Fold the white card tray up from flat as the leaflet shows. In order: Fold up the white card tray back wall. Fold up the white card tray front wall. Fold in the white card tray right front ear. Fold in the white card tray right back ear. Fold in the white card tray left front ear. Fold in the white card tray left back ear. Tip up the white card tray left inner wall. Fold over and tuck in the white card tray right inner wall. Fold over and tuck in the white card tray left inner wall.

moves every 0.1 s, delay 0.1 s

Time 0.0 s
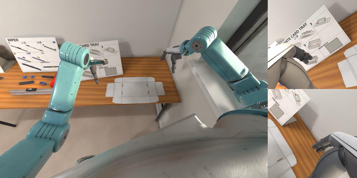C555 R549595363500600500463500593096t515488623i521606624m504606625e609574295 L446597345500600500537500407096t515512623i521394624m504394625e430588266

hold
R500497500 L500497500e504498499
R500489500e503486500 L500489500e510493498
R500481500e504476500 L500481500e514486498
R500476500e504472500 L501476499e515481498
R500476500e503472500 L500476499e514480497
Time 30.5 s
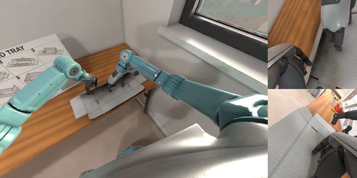C555 R471627343500600500413500451048t515504624i515590625m506544575e544583313 L440615332499595470498470405035t515489613i516421614m506457574e402570263

Rt499502500 L500475507504509498500t500506510i500491510
L507484511505511498500t503504506i499493504
Rt498502500 L514495517506512498500t501501502i498496500
Ri500503500 L519503522506512498500t500499500
L519507522506512498500t498501500
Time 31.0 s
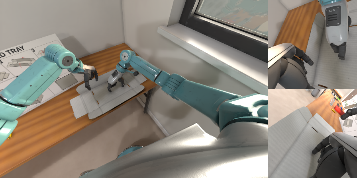C555 R471627343500600500413500451048t515504624i515590625m506544575e544583313 L444606338497597478480478404047t517495624i516411625m506457574e404567266

Rt498502500i500502500 L517510520506511498500e512501508
L515515518506511498500e510503505
L511521513506512497500
L507527508506512497500
L502529504506511498500
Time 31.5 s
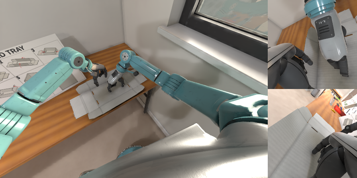C555 R471627343500600500413500451048t515504624i515590625m506544575e544583313 L452612347497599487462487408048t515496624i515410625m506457574e408569268

L500529501506511498500
L499524500506511498500
L499519500506511498500
L499515501504507498500
L499514501
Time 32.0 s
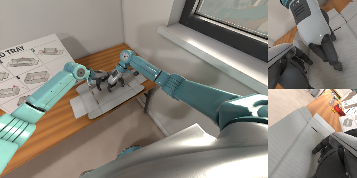C555 R471627343500600500413500451048t515504624i515590625m506544575e545583313 L452625348499600500442499418048t515496624i515410625m506457574e409576264

Rt498503501 L500514501
L500515500
Ri500501500 L499516500
Lt501498501
Li500497500
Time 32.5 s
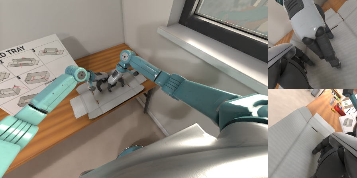C555 R471627343500600500413500451048t514504624i514590625m506544575e544583314 L453627349500600501442501419049t515498624i515412625m506457574e409577264

Ri501502500 Lt501497501
Lt501496501
R502503501499503501500t498501501i501504501 Li500495499
R502483501499509503500t498500501 Lt501495500
R503465499499514505500t500499501 L498516498i500494500
R506454496499515506500t502498500i500499500 Lt500494500
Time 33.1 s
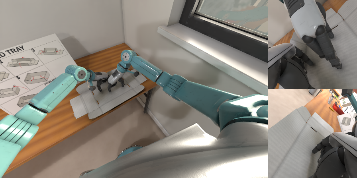C555 R472622342498600500409498459050t513504625i515594625m506544575e549585313 L453627348500600500442500419050t516499624i515412624m506457574e410576264

R516466488498515507500t503500499i500494497 Lt500493500i500494500
R528485480498516507500t502504494i500489488
R537501473498516506500t501508488i501487483
R539508471498515506500t501511483i500494490 Lt500494501i499495500
R535516473498515506500t499504491i500497494 Lt500493501
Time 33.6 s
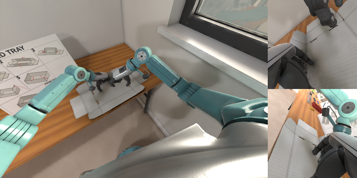C555 R484611333486599501402486486036t516510617i516579611m506544575e572594302 L452627348500600501442501419049t516498624i516411625m506457574e409576264

R528526479498515506500t500504493 Li499494500
R519532486498515506500t499502500i500498499m500500499
R509531495499515506500t500501498i500500499 Lt500492500
R503526500499512504500t500501499i500499499
R499522502t501504499i501497499m500500498
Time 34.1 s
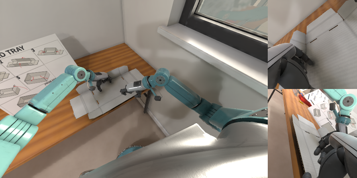C555 R494624325476597504404475513029t515516608i516577608m506544574e586600282 L453627348500600501442501419050t515498624i515409625m506457574e409576264

R497516505t501500499i500501500m500500501
R495510509500500500500t500499499m500500501 Lt500492500i500497499
R493505511 Lt500491500
R492502512
R492498511500501500500 Li500498500
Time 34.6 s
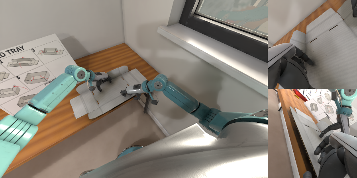C555 R492629328475597504405475516029t516516607i516578608m506544574e583601283 L452627348500600500442500419050t516497624i515408624m506457574e409576264

R494492509500503500500e490502503 Li500499500
R494487508500505500500
R493484510500508500500
R492484513500509500500 Lt499491501i500500501
R490484515500509500500
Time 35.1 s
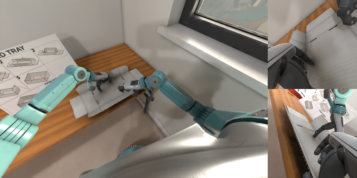C555 R489624332475597506406475525030t516516607i516578608m506544574e578602285 L452627348500600500442500419050t516497624i515408624m506457574e410576264

R488487517500509500500 Lt499490501i500500501
R486489519500510500500
R486493520500510500500 Lt499489500i500499500
R485496521500509500500t500502499 Lt499488500i500500499
R486501520500509499500
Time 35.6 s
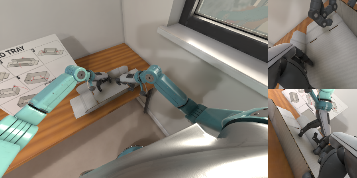C555 R483618341477597510412474540031t516514608i516578608m506544574e569603288 L452627348500600501442501419050t515498624i515409625m506457574e409576264

R487504518500508499500t499503499 Li501501500
R489507516500507500500
R491508514501506500500 Lt499488501i501502501
R493509512501506500500t498503499
R494510510500505500500
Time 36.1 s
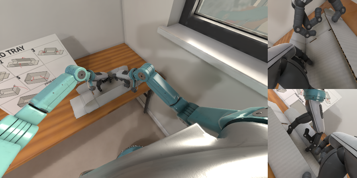C555 R478620348479597514418475551030t517516607i516578608m506544574e561604289 L453627349500600500442500418050t515498624i514409624m506457574e410576264

R495509508500504500500t498502499 Li501502501
Lt499487500
R500499503500502500500t498501499 Lt500487500i502503500
R503488501500503500500 Li502504500
R509478499500505500500
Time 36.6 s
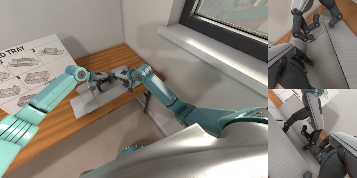C555 R477621350479597515421475556029t516517607i516578608m506544574e560604288 L452627349500600500442500418049t515497624i514409625m506457574e410576264

R516474499500507500500
R516480500500507500500t500499500
R509491501t501498501 Li502505501
Lt499486500
hold
